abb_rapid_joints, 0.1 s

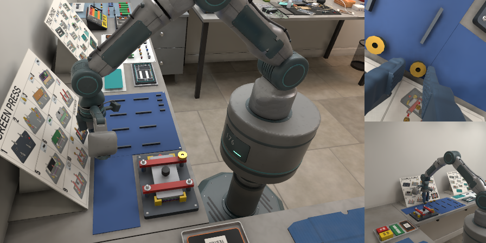R joints 9 44 86 4 50 -9, 651 -81 32, 1 5 -100, 3 100 5, 33. Torso joints 106. Base. Camera 754 540 657, -41 -65 -64, -87 49 6
MoveAbsJ [8.5,44.0,86.1,3.8,49.6,-9.4], vmax, fine, tool0;
g_MoveTo 32.6;
Set_torso [106.4];
Set_base [0.0,0.0,0.0];

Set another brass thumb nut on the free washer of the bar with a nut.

MoveAbsJ [8.2,44.5,86.4,3.3,48.8,-8.8], vmax, fine, tool0;
Set_base [-0.1,0.2,0.0];
